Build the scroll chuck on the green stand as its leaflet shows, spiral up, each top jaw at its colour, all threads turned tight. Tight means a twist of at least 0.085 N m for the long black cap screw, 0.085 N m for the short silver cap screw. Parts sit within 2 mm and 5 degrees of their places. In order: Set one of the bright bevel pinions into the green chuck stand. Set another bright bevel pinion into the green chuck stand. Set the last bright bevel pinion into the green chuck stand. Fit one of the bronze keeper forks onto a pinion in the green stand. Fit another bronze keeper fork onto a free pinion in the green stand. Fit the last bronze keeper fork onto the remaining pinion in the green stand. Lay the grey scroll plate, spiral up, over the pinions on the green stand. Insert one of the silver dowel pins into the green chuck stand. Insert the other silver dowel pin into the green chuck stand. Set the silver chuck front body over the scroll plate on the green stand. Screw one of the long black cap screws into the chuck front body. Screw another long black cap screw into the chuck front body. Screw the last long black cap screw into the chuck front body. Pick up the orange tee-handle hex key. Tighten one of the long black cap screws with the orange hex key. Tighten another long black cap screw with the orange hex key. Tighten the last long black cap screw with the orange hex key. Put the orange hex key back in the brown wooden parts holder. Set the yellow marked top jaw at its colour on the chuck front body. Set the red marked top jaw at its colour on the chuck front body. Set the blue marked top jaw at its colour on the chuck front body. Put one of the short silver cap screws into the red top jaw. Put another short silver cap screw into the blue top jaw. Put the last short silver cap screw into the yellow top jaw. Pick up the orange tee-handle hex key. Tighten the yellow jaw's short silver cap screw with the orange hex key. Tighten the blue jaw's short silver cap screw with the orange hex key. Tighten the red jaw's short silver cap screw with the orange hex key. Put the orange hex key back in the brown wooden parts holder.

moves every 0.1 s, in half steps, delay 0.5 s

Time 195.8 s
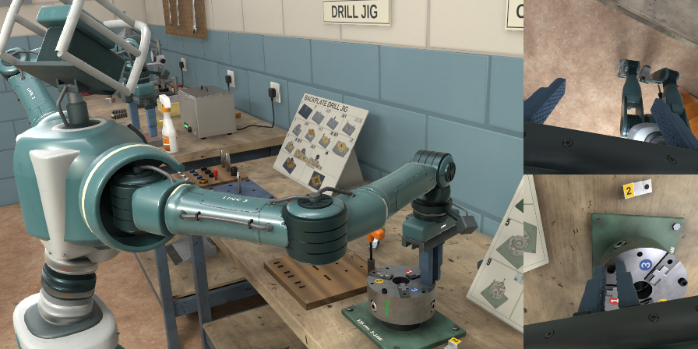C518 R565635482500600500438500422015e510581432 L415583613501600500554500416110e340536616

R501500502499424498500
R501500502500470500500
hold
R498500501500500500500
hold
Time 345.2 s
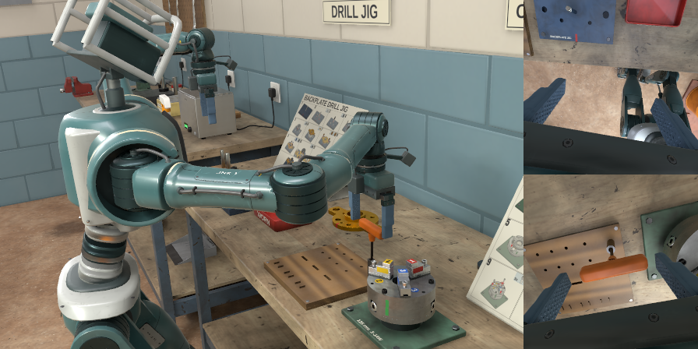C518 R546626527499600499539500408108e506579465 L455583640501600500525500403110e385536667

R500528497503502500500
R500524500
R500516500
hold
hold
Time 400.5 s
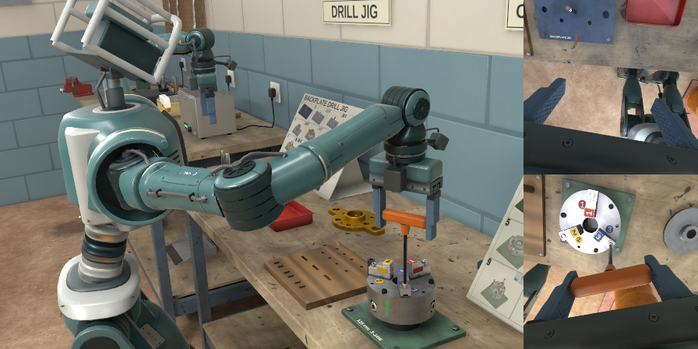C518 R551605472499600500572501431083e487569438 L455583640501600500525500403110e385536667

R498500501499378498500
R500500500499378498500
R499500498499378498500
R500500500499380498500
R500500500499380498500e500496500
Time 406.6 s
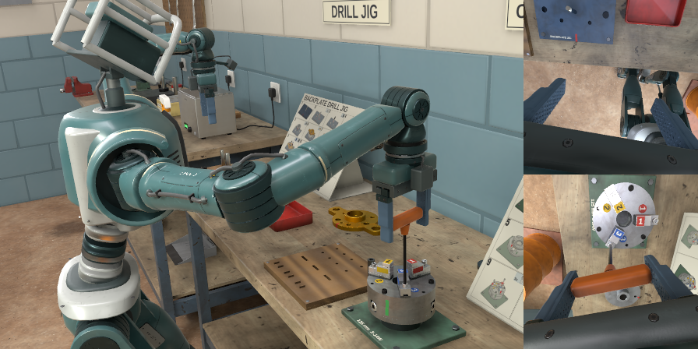C518 R551605472499600501591500540083e487569438 L455583640501600500525500403110e385536667

R500496500500566500500
R500494500500514500500
R500492500
R500492500500488500500
R500494500500450500500
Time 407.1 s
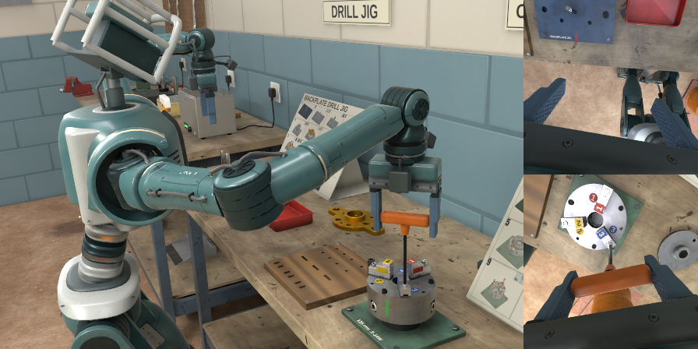C518 R551605472500600500579500438083e487569438 L455583640501600500525500403110e385536667

R500498500500406500500e497492500
R499500498499384498500
R500498500499380498500
R500500500499380498500
R500500500499378498500
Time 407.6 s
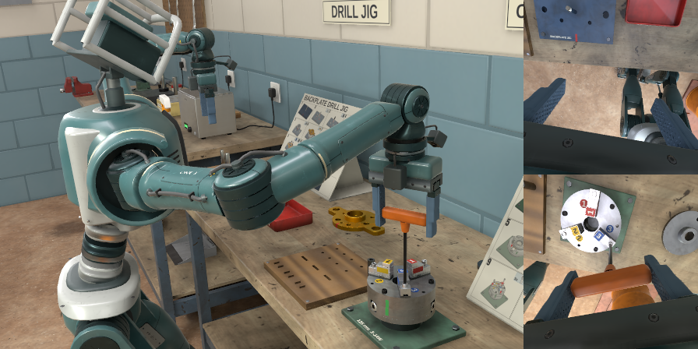C518 R551604472500600500583500444083e487569438 L455583640501600500525500403110e385536667

R500500500499378498500
R500500500497378500500
R500500500497378500500
R500500500500378500500e500496500
R500500500500378500500
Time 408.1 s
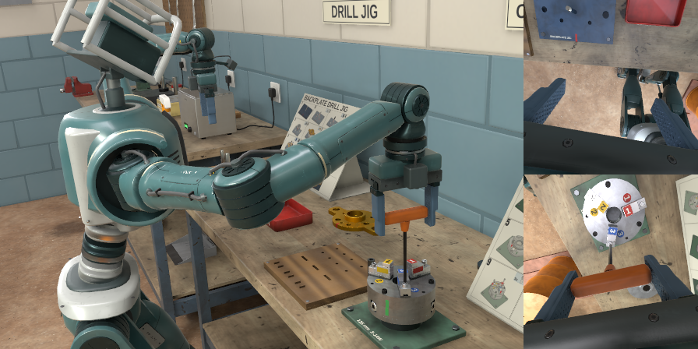C518 R551604472500600500589500545083e487568438 L455583640501600500525500403110e385536667

R500498500499378498500
R500500500499378498500
R500500500499378498500
R500500500500378500500
R500500500500378500500
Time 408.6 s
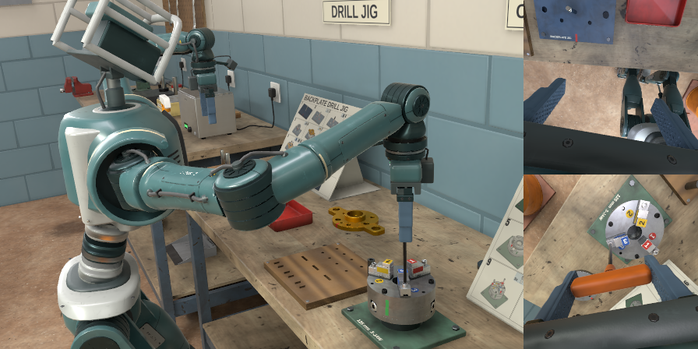C518 R551604472500600500501500600083e487568438 L455583640501600500525500403110e385536667

R500500500499378498500e496496498
R500500500499378498500
R500498500499378498500
R500500500499378498500
R500500500499378498500
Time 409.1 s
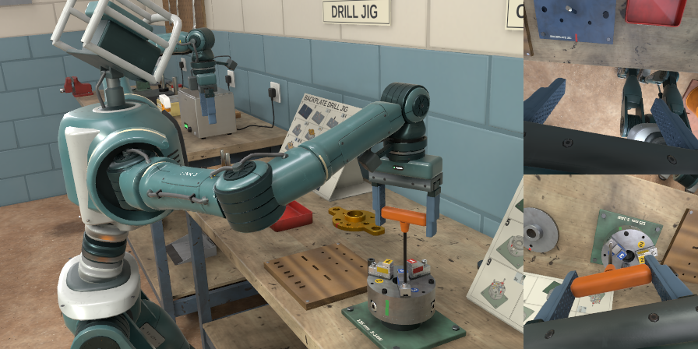C518 R551604472499600501412499547083e488570438 L455583640501600500525500403110e385536667

R499500498498378501500
R500498500498380501500
R501500502499386498500e496496498
R500500500499426498500
R499500498500470500500
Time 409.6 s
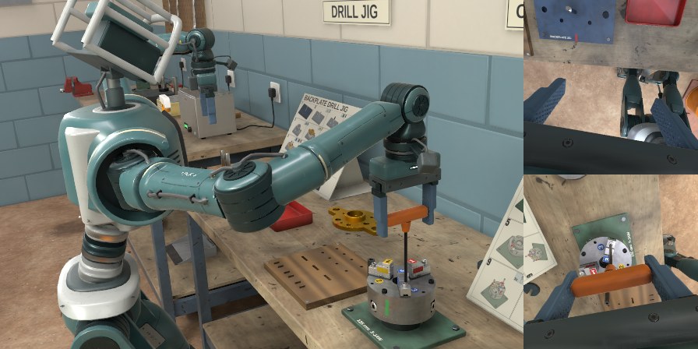C518 R551604472500600501418501443083e487570438 L455583640501600500525500403110e385536667

R500500500
R500500500500500500500
hold
R500500500
R501502502
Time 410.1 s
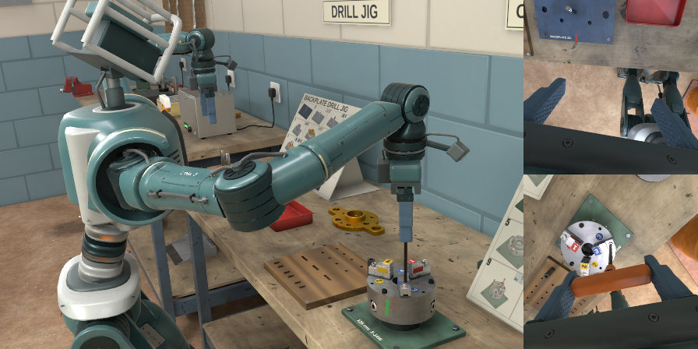C518 R551604472500600500479500402083e487569438 L455583640501600500525500403110e385536667

R501508502
R500510500
R499508498
hold
hold
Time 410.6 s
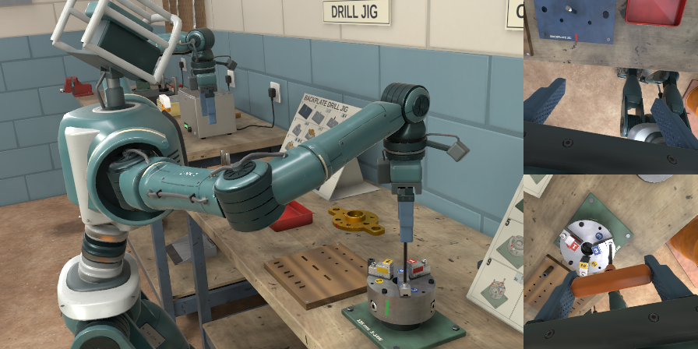C518 R551604472500600500479500402083e487569438 L455583640501600500525500403110e385536667

R500500500500548500500
R500500500501598502500
R500500500501622502500
R500500500501622502500
R500500500500622500500
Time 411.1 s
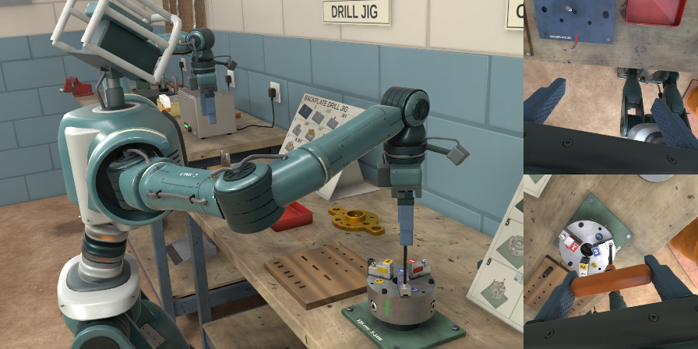C518 R551605472500600500479500402083e487570438 L455583640501600500525500403110e385536667

R500500500500624500500e496494498
R500500500500624500500
R502500499501624502500
R502500499500624500500
R500500500500624500500
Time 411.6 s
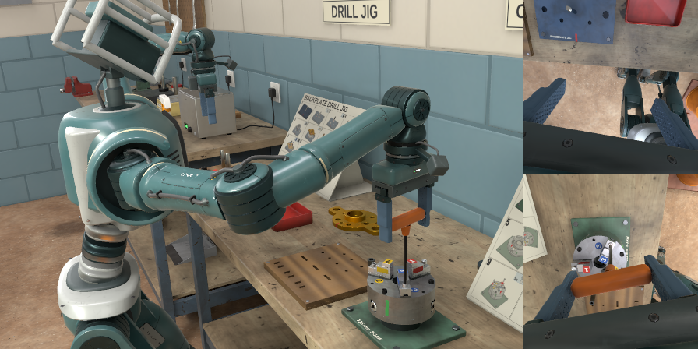C518 R551605472499600500407500463083e487570438 L455583640501600500525500403110e385536667

R500500500500624500500
R500500500500624500500e496494498
R500500500500624500500
R500500500500624500500
R502500499500624500500
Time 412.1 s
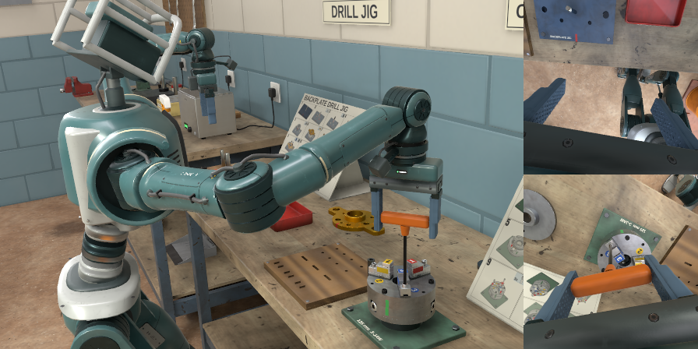C518 R551605472499600500426499567083e487570438 L455583640501600500525500403110e385536667

R502500499500624500500
R502500499500624500500
R502500499500624500500
R502500499500626500500e501490502
R500500500500616500500
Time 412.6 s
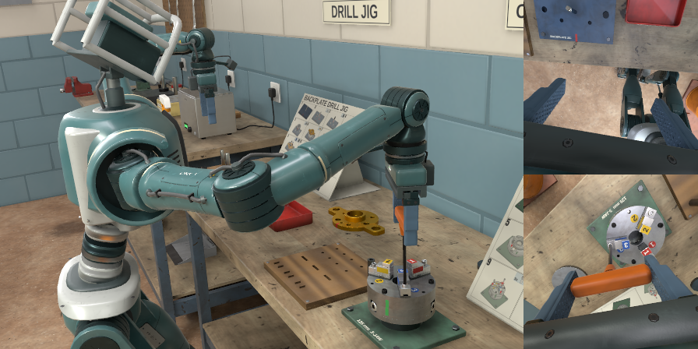C518 R551605472500600501527500596083e487569438 L455583640501600500525500403110e385536667

R500500500500576500500
hold
R500500500500508500500
hold
R500500500500504500500
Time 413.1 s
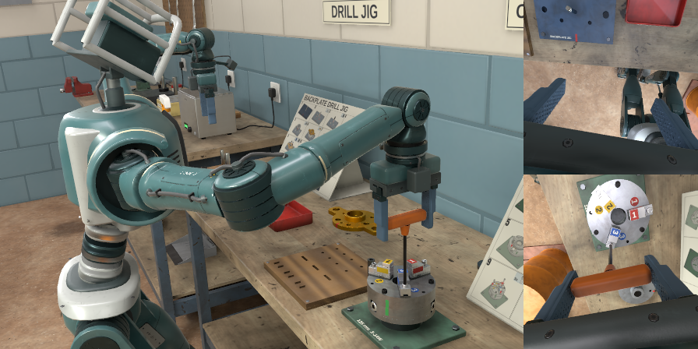C518 R551605472500600500598500521083e487569438 L455583640501600500525500403110e385536667

hold
hold
R500500500500492500500
R500498500500482500500
R500490500500484500500
R501480502500492500500
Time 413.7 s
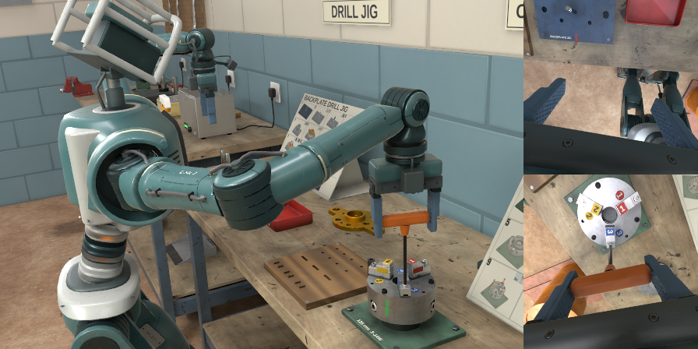C518 R551605472500600501600500508083e487569438 L455583640501600500525500403110e385536667

R507462510500490500500
R516452523499480498500
R534462547499460498500
R549480569497444500500
R554492577497440500500
